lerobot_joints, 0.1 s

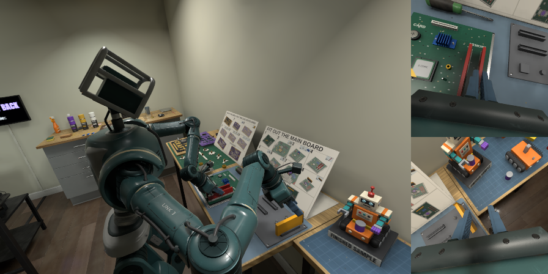R joints 76 71 -75 118 -126 82 71, 496 -364 182, 51 -24 -82, -41 -91 1, 35. L joints 87 5 -120 119 -144 89 127, 384 -7 49, 66 1 -75, 1 -100 0, 6. Torso joints 438. Base. Camera 110 -732 643, 29 89 -36, 92 -36 -13
{"right_j1.pos": 75.7, "right_j2.pos": 70.9, "right_j3.pos": -75.3, "right_j4.pos": 117.7, "right_j5.pos": -126.3, "right_j6.pos": 82.2, "right_j7.pos": 71.3, "right_grip.pos": 32, "left_j1.pos": 86.6, "left_j2.pos": 4.8, "left_j3.pos": -119.9, "left_j4.pos": 118.6, "left_j5.pos": -143.9, "left_j6.pos": 89.1, "left_j7.pos": 127.3, "left_grip.pos": 5, "t1.pos": 437.6, "forward.pos": 0.0, "left.pos": 0.0, "turn_left.pos": 0.0}

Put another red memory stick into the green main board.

{"right_j1.pos": 75.7, "right_j2.pos": 70.9, "right_j3.pos": -75.4, "right_j4.pos": 117.6, "right_j5.pos": -126.3, "right_j6.pos": 82.1, "right_j7.pos": 71.2, "right_grip.pos": 68, "left_j1.pos": 86.7, "left_j2.pos": 5.0, "left_j3.pos": -119.5, "left_j4.pos": 118.6, "left_j5.pos": -143.3, "left_j6.pos": 88.9, "left_j7.pos": 127.0, "left_grip.pos": 16, "t1.pos": 437.8, "forward.pos": 0.1, "left.pos": -0.1, "turn_left.pos": 0.0}
